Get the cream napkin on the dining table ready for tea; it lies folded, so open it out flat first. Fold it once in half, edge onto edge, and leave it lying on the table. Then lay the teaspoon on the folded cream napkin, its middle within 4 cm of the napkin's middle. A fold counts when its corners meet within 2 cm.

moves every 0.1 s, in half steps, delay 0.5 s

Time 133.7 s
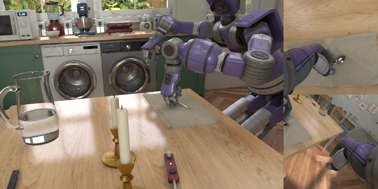C517 R509566591498600498417497444014t515526625i515568626m507544575r490540566e545524680 L532586505548574548560433544024t515473624i524434625m506434625r490460566e592548462

L530456423482514519500e559462473
L533466416479516522500
L533470416481516523500
L533472413481516523500
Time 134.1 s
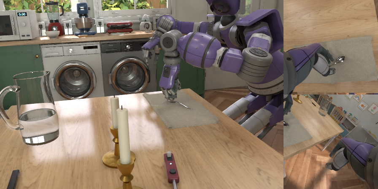C517 R509566592498600498417497444014t515526625i515568626m507544575r490540566e545524680 L532576503547575547561434543024t515473624i524434625m506434625r490460566e592544461

L533474413481516523500
L535474410481516523500
L537478408484514523500
L537482408487512523500
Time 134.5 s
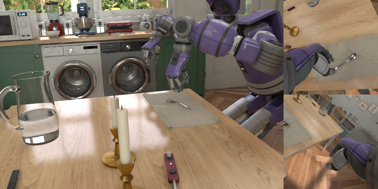C517 R509566592498600498417497444014t515526625i515568626m507544575r490540566e545524680 L538567486539587530575451544024t515473624i524434625m506434625r490460566e607536456

L538484407488512521500
L538488407491510521500e577464520
L538488407492510519500e566474521
L534490414493508518500e550484518
